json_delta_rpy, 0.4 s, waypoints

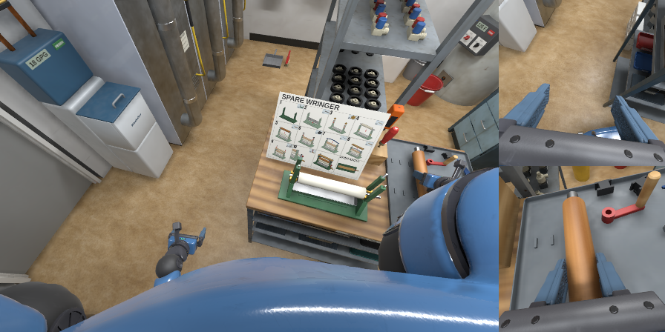R 386 -805 908, 65 -30 -70, -42 -91 0, 44. L 335 192 822, 66 -13 -74, -27 -96 -8, 94. Base. Camera 98 -13 1682, 50 -8 -86, -16 -99 0

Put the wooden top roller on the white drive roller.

{"right": {"position": {"x": -0.1, "y": 0.8, "z": 66.7}, "rotation": {"roll": -0.6, "pitch": -0.5, "yaw": 0.3}, "grip": 0.36}, "left": {"position": {"x": -0.5, "y": 0.7, "z": 0.3}, "rotation": {"roll": -0.3, "pitch": -0.1, "yaw": 0.0}}, "base": {"forward": -0.2, "left": -0.3, "turn_left": 0.0}}
